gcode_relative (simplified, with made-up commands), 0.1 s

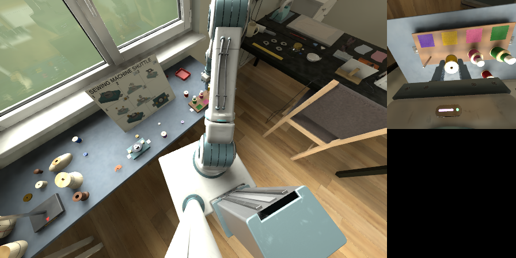R 518 -240 84, 1 -1 -100, -30 96 -1, 30. Base. Camera -21 124 764, 39 -18 -91, -42 -91 0

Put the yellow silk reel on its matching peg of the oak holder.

G91 G1 X-0.7 Y0.3 Z-9.0 A0.0 B0.0 C0.0 S18.8
